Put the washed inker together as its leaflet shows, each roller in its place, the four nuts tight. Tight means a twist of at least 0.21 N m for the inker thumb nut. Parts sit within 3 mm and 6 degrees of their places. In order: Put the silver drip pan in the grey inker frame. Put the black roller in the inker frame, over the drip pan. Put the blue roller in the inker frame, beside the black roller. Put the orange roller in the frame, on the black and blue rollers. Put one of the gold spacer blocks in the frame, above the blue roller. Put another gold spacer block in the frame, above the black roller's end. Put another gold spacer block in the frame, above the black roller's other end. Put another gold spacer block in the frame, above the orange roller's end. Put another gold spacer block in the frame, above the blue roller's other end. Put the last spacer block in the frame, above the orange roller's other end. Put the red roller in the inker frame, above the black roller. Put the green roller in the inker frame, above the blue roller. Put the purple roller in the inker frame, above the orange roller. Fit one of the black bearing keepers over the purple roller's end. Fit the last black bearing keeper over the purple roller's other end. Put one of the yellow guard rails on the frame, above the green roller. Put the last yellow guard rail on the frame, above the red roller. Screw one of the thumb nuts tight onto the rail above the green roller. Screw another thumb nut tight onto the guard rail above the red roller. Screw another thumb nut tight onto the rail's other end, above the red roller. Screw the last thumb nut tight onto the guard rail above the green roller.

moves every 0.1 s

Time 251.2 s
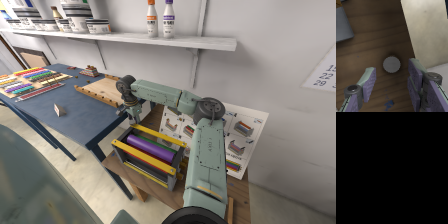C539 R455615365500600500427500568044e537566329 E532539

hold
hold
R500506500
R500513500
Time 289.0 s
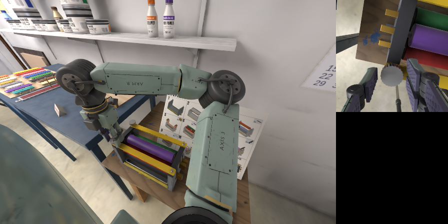C539 R448587316500600501598500479040e537538320 E532539

hold
hold
R500495500
R500485500
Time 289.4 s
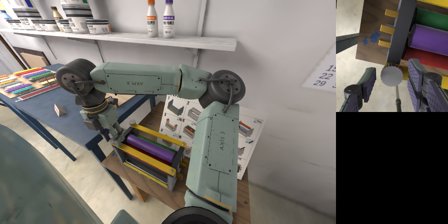C539 R448586316500600500598500479044e537538320 E532539

R501477501500498500500e499496498
R505476502500493500500
R512482504500484500500
R520490508500474500500
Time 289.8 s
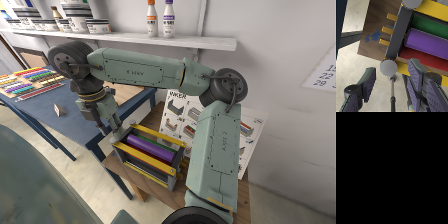C539 R449577317500600501599500487044e538537319 E532539

R527495511499465500500
R531497512499459499500e523518499
R532497512500457499500e525512494
R531497511501459499500e526504489
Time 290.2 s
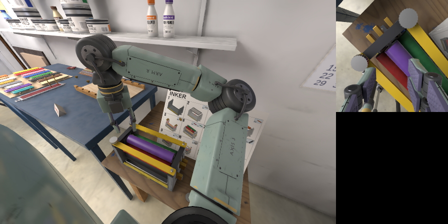C539 R462574322500600500589500545044e547545319 E532539

R526498510500465499500e524497486
R519498507500475499500e516496489
R511499504500485500500e508501495
R504500502500493500500
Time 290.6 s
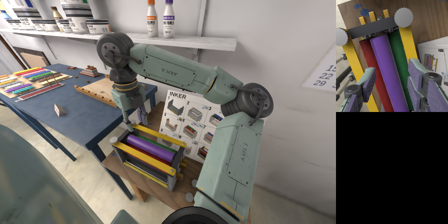C539 R471574326500600500565500576044e555545315 E532539

hold
hold
hold
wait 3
R501501500
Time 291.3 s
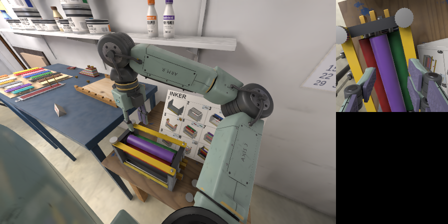C539 R471574326500600500564500577044e555545315 E532539

hold
hold
hold
B496500500
B485498500
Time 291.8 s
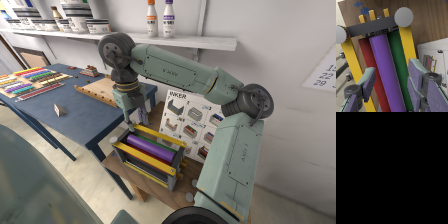C539 R471574326500600500564500577044e555545314 E532539

B470496499
B456495499
R499498498 B446494499
B443494499
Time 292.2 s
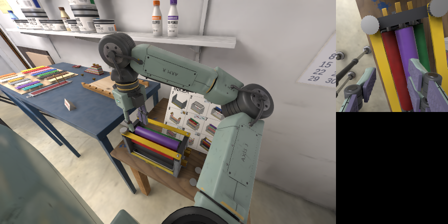C539 R471574326500600500564500577044e555545315 E532539

B444494499
R500500500 B451495499
B464496499
B478498499
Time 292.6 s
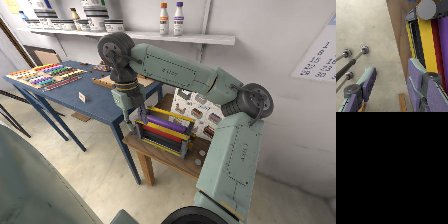C539 R471574326500600501564499577044e554545314 E532539

hold
hold
hold
hold
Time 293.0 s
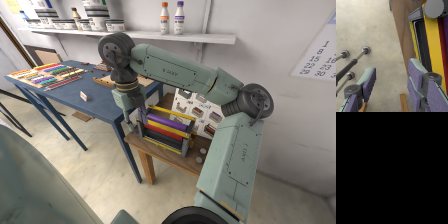C539 R471574326500600500564500577044e555545314 E532539

hold
hold
hold
R507500499500493500500e507498494
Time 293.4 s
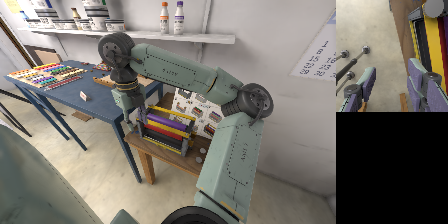C539 R471574326500600500564500577044e555545315 E532539

R515501498500484500500e515498489
R524502497500475500500e523499483
R532503496500466500500e529500477
R537503495500461500500e533504474
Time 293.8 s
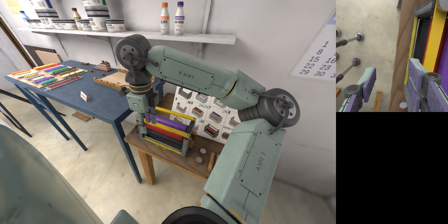C539 R483575324500600501526499597044e564545308 E532539

R539503495499459500500e533501469
R541503495499456499500e532502466
R541503495500456499500e530501463
R540503495500457500500e527499460
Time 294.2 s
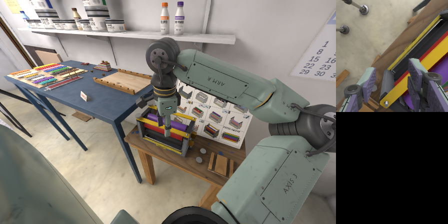C539 R500576322500600501464499593044e578546294 E532539

R540503495499457500500e525502462
R540503495499457499500e522501461
R540503495500456499500e519497456
R540503494500456499500e517500458
